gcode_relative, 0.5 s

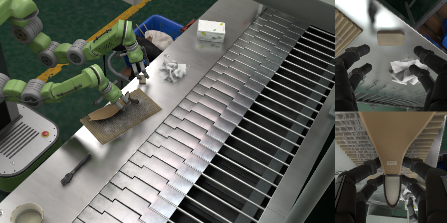R 687 155 851, 24 46 -86, -94 33 -9, 24, tips 18 -19 147, 18 21 146, -18 20 149, -18 -18 148. L 644 371 864, 31 21 -93, -56 83 0, 71, tips 18 45 147, 18 -43 147, -18 -43 147, -18 42 147. Camera 1450 -866 2230, -31 59 -74, 84 54 8

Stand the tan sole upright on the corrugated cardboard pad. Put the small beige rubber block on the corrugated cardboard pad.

T1 G91 G1 X0.0 Y-0.4 Z-15.7 A2.0 B-1.2 C0.2 S9.2
T2 G91 G1 X5.7 Y5.7 Z-35.2 A0.0 B0.0 C0.2 S74.1
T2 M100 (thumb) 0.0 0.9 0.0
T2 M100 (index) 0.0 -3.5 0.0
T2 M100 (middle) 0.0 -3.5 0.0
T2 M100 (ring) 0.0 4.8 0.0
